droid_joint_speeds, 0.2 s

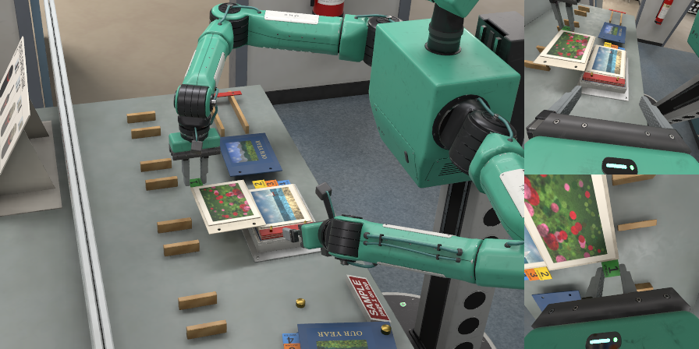R joints 92 26 -94 93 -89 86 -25, 608 -76 89, 1 1 -100, 100 2 1, 29. L joints 108 80 -122 128 139 -44 107, 416 215 124, -1 -84 -54, -100 1 0, 110. Torso joints 625. Base. Camera 924 1451 1170, -25 -79 -57, -96 28 3

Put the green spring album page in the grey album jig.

[0.01, 0.24, 0.00, 0.82, -0.04, 0.01, 0.60, 1.00, 0.00, 0.00, 0.00, 0.00, 0.00, 0.00, 0.00, 0.00, 0.001, 0.000, 0.000, 0.00]
